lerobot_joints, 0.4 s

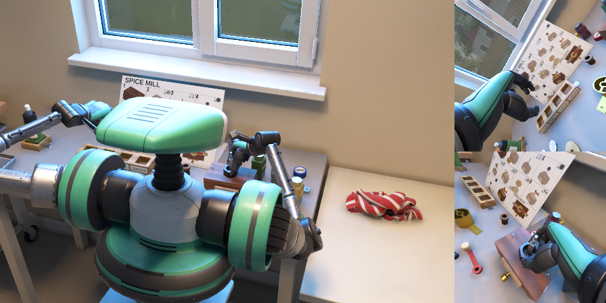R joints 45 15 -32 93 50 -77 17, 537 17 104, -19 36 -91, 87 50 1, 23, tips 14 21 124, 14 72 125, 7 45 63, -10 43 56, -22 42 51. L joints 72 117 -63 132 75 -32 11, 434 417 249, 40 19 -89, -89 30 -34, 36, tips 15 -22 124, 24 -72 126, 6 -72 125, -10 -40 66, -21 -39 60. Torso joints 278. Base. Camera -707 -373 1064, 79 25 -57, 31 -95 0
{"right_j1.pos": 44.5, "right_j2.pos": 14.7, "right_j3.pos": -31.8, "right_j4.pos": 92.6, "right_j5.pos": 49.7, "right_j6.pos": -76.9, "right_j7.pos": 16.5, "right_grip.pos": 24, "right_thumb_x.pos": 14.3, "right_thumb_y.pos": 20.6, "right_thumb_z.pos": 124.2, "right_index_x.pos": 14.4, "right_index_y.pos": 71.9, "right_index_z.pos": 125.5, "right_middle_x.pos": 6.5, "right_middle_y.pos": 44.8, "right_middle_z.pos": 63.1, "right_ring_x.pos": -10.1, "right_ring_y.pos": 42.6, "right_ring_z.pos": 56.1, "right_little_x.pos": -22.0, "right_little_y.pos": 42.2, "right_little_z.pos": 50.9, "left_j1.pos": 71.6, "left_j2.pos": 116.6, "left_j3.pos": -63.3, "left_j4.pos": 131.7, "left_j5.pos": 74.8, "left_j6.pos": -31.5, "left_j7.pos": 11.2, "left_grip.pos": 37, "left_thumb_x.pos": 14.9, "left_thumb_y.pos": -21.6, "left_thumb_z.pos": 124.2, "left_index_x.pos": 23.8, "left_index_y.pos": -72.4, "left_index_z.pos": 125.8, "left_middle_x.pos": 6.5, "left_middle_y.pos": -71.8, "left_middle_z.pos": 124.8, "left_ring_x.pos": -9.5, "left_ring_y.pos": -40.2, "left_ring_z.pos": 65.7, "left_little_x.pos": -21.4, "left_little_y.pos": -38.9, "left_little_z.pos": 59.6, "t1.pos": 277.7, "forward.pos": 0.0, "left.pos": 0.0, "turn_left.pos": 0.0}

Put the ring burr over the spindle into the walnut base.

{"right_j1.pos": 43.6, "right_j2.pos": 14.8, "right_j3.pos": -32.0, "right_j4.pos": 92.4, "right_j5.pos": 49.4, "right_j6.pos": -75.9, "right_j7.pos": 15.9, "right_grip.pos": 8, "right_thumb_x.pos": 16.2, "right_thumb_y.pos": 42.9, "right_thumb_z.pos": 118.5, "right_index_x.pos": 17.8, "right_index_y.pos": 49.0, "right_index_z.pos": 119.4, "right_middle_x.pos": 6.5, "right_middle_y.pos": 44.8, "right_middle_z.pos": 63.0, "right_ring_x.pos": -10.6, "right_ring_y.pos": 42.1, "right_ring_z.pos": 56.6, "right_little_x.pos": -21.6, "right_little_y.pos": 42.2, "right_little_z.pos": 50.7, "left_j1.pos": 71.6, "left_j2.pos": 116.6, "left_j3.pos": -63.3, "left_j4.pos": 131.8, "left_j5.pos": 74.8, "left_j6.pos": -31.5, "left_j7.pos": 11.2, "left_grip.pos": 37, "left_thumb_x.pos": 15.1, "left_thumb_y.pos": -22.1, "left_thumb_z.pos": 124.2, "left_index_x.pos": 23.8, "left_index_y.pos": -71.8, "left_index_z.pos": 125.8, "left_middle_x.pos": 6.5, "left_middle_y.pos": -71.8, "left_middle_z.pos": 124.8, "left_ring_x.pos": -9.6, "left_ring_y.pos": -40.2, "left_ring_z.pos": 65.6, "left_little_x.pos": -21.0, "left_little_y.pos": -39.4, "left_little_z.pos": 59.2, "t1.pos": 277.7, "forward.pos": -0.1, "left.pos": -0.1, "turn_left.pos": 0.0}
